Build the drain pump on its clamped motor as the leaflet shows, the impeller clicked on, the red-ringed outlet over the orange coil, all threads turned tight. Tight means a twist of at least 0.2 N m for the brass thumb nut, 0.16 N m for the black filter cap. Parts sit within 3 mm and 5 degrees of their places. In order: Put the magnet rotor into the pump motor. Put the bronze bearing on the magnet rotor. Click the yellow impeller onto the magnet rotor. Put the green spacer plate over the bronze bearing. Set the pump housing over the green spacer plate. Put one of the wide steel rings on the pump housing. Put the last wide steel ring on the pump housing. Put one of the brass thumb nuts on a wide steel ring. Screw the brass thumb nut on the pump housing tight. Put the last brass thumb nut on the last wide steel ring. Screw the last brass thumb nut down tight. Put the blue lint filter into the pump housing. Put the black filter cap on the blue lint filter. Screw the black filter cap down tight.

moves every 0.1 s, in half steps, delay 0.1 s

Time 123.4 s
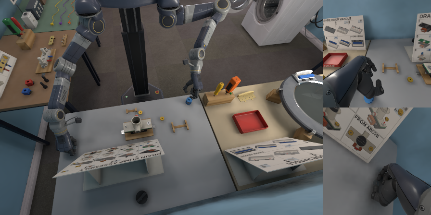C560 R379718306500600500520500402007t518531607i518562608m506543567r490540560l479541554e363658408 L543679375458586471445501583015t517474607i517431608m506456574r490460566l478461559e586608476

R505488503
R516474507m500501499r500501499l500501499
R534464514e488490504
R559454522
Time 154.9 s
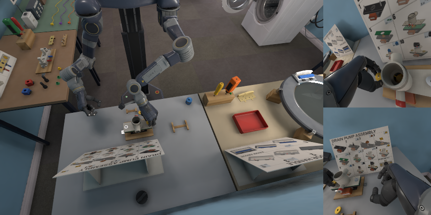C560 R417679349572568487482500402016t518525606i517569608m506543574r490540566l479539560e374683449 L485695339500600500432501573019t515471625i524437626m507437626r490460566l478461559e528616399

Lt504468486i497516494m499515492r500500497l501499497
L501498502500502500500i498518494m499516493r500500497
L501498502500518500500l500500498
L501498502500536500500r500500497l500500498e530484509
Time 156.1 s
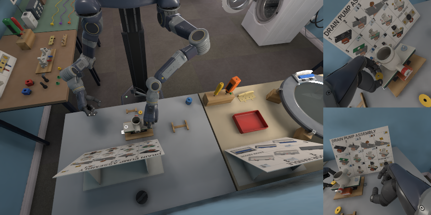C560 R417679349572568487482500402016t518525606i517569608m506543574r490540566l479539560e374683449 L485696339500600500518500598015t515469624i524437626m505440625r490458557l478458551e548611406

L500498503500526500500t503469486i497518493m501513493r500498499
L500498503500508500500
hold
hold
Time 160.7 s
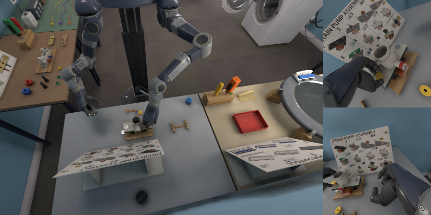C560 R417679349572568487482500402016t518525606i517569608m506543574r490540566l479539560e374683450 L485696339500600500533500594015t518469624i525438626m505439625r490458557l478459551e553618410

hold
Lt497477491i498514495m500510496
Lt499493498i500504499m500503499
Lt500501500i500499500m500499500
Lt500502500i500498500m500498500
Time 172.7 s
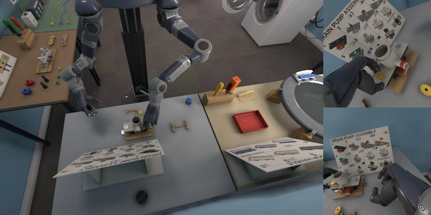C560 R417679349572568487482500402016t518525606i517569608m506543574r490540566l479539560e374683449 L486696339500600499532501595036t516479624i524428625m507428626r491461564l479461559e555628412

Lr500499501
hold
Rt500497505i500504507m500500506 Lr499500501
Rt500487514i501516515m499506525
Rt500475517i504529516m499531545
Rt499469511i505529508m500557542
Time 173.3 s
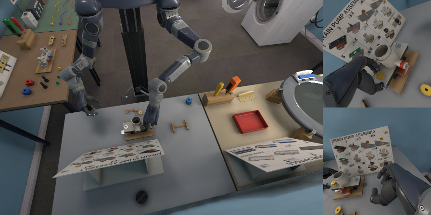C560 R417679349572568487482500402031t518517616i517580620m505545591r490540566l479539560e374683449 L486696339500600499532501595036t516479624i524428625m507428626r490460566l478461559e555628412

Rt500476503i505519501m501556524
Rt498488499i503507499m501531505
Rt498495499i502503500m501513500
hold
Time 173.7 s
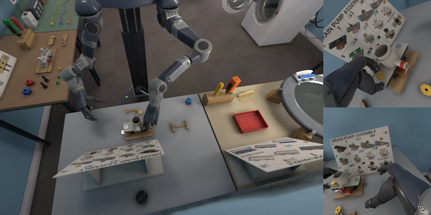C560 R417679349572568487482500402096t517490623i523605624m506602625r490540566l479539560e374683449 L486696339500600499532501595036t516479624i524428625m507428626r490460566l478461559e555628412

hold
hold
hold
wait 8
R508490504501498504500t500512502i500493501m500493500 L497490503500502500500
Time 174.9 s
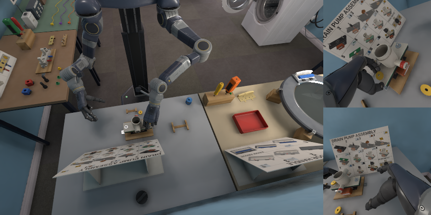C560 R417679349572568487482500402096t515488623i523604625m507606625r490540566l479539560e374683449 L486696338500600499532501595036t516479624i524428625m507428626r490460566l478461559e555628412

R521480507502494509500t500517502i500488501m500488500 L495482504500504500500
R540476511503488516500t500515501m500488500 L501472504501502502500
R561476518503482526500t500510500m500488500 L512464508502496506500
R580484523502478534500t500509500i500494499m500488500 L532460521503486513500
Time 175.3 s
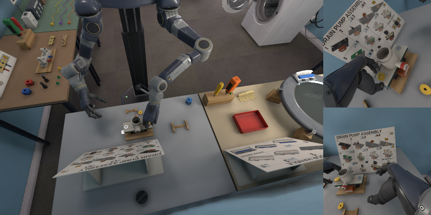C560 R423676350566575493488500401074t515504625i523592626m506594625r490540566l479539560e370681444 L486691339499600500533500594036t516479624i524428625m507428626r490460566l478461559e556627412

R595496526501474540500t500513500i500491500m500488500e472454402 L553462531505476519500e553492547
R603506530498472542500t500511500i500490500m500488500e489450388 L575470545507468528500e569502570
R603512530497470544500t500508500i500490500m500493500e513450382 L591478555505462535500e578518597
R605516531494470543500t500502500i500491500m500495500e537450380 L597482560502458537500e574530615
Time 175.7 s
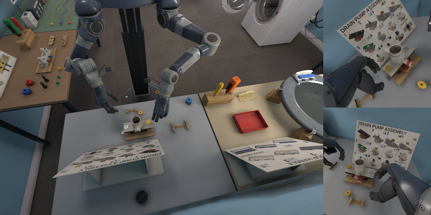C560 R443676356541591503508500400049t515517625i523582626m506579625r490540566l479539560e364671424 L498684347482598502514501599036t516479624i524428625m507428626r490460566l478461559e567626423

R602520531493472542500t500502500i500495500m500496500e556452388 L596482562502458537500e563534626
R592536529490474536500t500501499i500499499m500498499e567466411 L594486563500458538500e548540636
R577550525491476530500t500507498i500497499m500495499r500500498l500500498e565482437 L594488563494456538500e530544645
R558562521493482523500t500500499i500498500m500499500r500500501l501500500e552498469 L594490563490456536500
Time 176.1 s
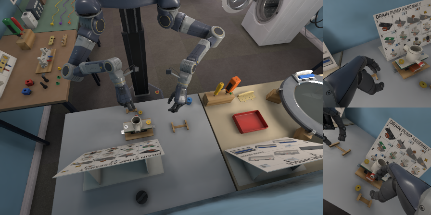C560 R463683362511599503529500404041t515520624i523576625m506575625r490540566l479539559e375662401 L519681359456589491481501598036t516479624i524428625m507428626r490460566l478461559e581633451

R538568516494488515500t500499500r500500501e534508491 L593492564489458534500
R520562509496494508500l500500501 L583496559488462530500
R507548505498498504500t500498501m500501500 L569500550487468526500
R501528502 L548502534491478518500
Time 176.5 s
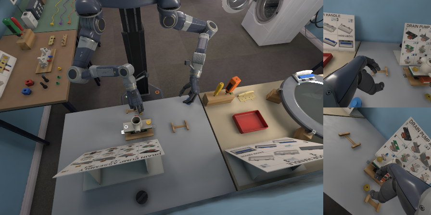C560 R470697364500600500536501407039t515520624i523574626m506574625r490540566l479539560e383662397 L538679371442574467452501587036t516479624i524428625m507428626r490460566l478461559e580643483

R498514501 L528502521496486511500
R497506500 L512500511498494504500
hold
R498500501
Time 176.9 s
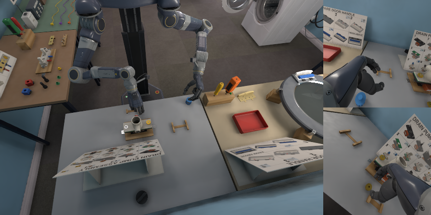C560 R470700364499600500536501407040t515519625i523574626m506574625r490540566l479539560e384664398 L543679375440568459444500583036t516479624i524428625m507428626r490460566l478461559e576648495

hold
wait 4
R496500501 L497500500
hold
L496498501
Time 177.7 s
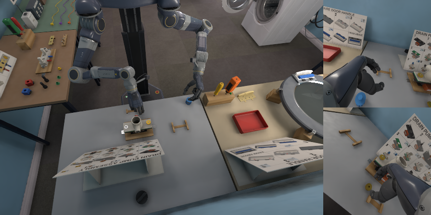C560 R470701364499600500536501407040t515519625i523574626m506574625r490540566l479539560e383664398 L543679375440568459444500583036t516479624i524428625m507428626r490460566l478461559e576648495

hold
hold
R498506501
R500518503499498498500
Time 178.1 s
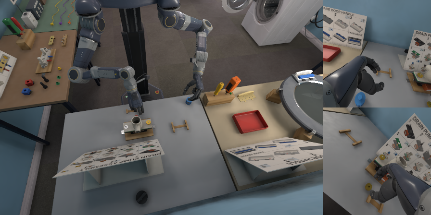C560 R470701364499600500536501407040t515519625i523574626m506574625r490540566l479539560e383665399 L543679375440568459444500583036t516479624i524428625m507428626r490460566l478461559e576648495

R498532504
R497542503
R498542501e496510511
R498536501
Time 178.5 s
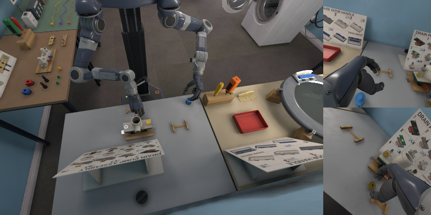C560 R470708364500600500537500407040t515519625i523574626m506574625r490540566l479539560e382667401 L543679375440569459444500583036t516479624i524428625m507428626r490460566l478461559e576648495

R498522501
R498510501
hold
R497500503
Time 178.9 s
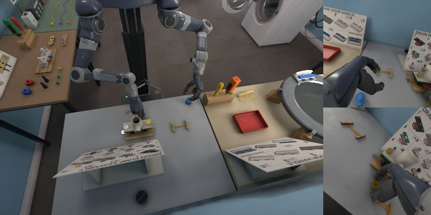C560 R470713364500600500537500407040t515519625i523574626m506574625r490540566l479539560e382668403 L543679375440569459444500583036t516479624i524428625m507428626r490460566l478461559e576648495

Rt500505500i500495500m500496500
R498500501t500513500i500487500m500488500
Rt500513500i500487500
Rt500511500i500493500m500490500
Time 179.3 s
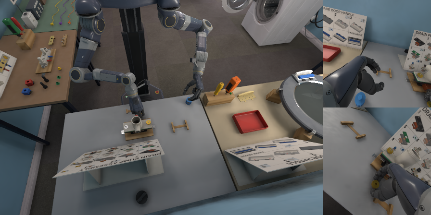C560 R470713364500600500537500407025t515527625i523566626m506567625r490540566l479539560e382668403 L543679375440569459444500583036t516479624i524428625m507428626r490460566l478461559e576648495

R498498501t500500499m500498500
Rt501504498i500496498m500499499r500500499
Rt501509497i499494498m500497498r500500497l500500498
Rt501513497i499493498m499495498l501500497
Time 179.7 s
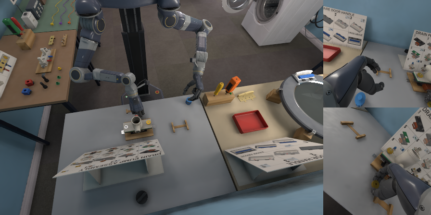C560 R470713364500600500537500407020t515528624i524562626m507564625r490540566l479539559e382668403 L543679375440569459444500583036t516479624i524428625m507428626r490460566l478461559e576648495

Rr500500497
Rr500500497l501501497
Rm500495498
Rr500500497l500500498
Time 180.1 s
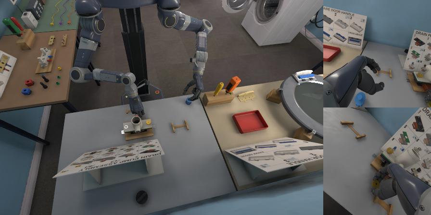C560 R470713364500600500537500407018t515530624i524562626m506563625r491540562l479540556e382668403 L543679375440569459444500583036t516479624i524428625m507428626r490460566l478461559e576648495

Rr500500497l500500498
R498498501
R498492501r499501497l500501498
R498484501
R497464500
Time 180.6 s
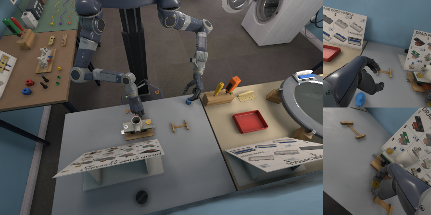C560 R470712364500600500537500407018t515530624i524562626m506563625r490540558l479540553e382668403 L543679375440569459444500583036t516479624i524428625m507428626r490460566l478461559e576648495

R495442497r500501499l500501499
R495418494500502500500e503468469
R494404489e506458459
R487402480500504500500r500501499l500500499e506458462
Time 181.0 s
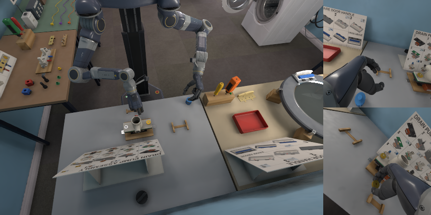C560 R469700363500600500536500407018t515530624i524562626m506563625r490542557l478541552e382664399 L543679375440569459444500583036t516479624i524428625m507428626r490460566l478461559e576648495

R481410469500506500500e502458468
R473428450500508500500e494460474 L498498501
R463446432500510500500
R453462420500512500500
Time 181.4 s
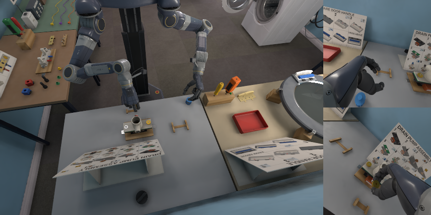C560 R466682356500600500532500405018t515530624i524562626m506563625r490542556l478541551e382655392 L543679375440568459444500583036t516479624i524428625m507428626r490460566l478461559e576648495

R451478416500514500500
R457502427500512500500
R466524442499510498500e491500505
R477540462
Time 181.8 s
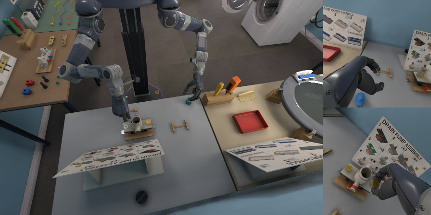C560 R456677339500600500523500403018t515530624i524562626m506563625r490542556l478541551e380651390 L543679374440569459444500583036t516479624i524428625m507428626r490460566l478461559e576648495

R487544480497504500500
R494532492
R497516497
R498506501500500500500
